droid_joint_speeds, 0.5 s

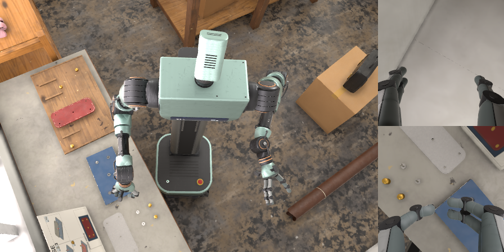R joints -21 18 113 10 -77 108, 360 -324 948, 25 -8 -96, -18 -98 4, 20, tips 0 -19 129, 12 18 130, -12 18 130. L joints -48 25 136 -58 -40 19, 385 371 1171, 90 36 -23, -43 78 -45, 126, tips 0 75 145, 12 -74 147, -12 -74 147. Torso joints 945. Base. Camera 607 -118 2539, -37 6 -93, 0 100 7

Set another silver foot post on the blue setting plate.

[0.48, -0.51, -0.48, -0.29, 0.07, -0.21, 0.84, 0.000, 0.000, 0.000, 0.000, 0.000, 0.000, 0.000, 0.000, 0.000, 0.00, 0.00, 0.00, 0.00, 0.00, 0.00, 0.00, 0.000, 0.000, 0.000, 0.000, 0.000, 0.000, 0.000, 0.000, 0.000, 0.000, 0.000, 0.000, 0.000]
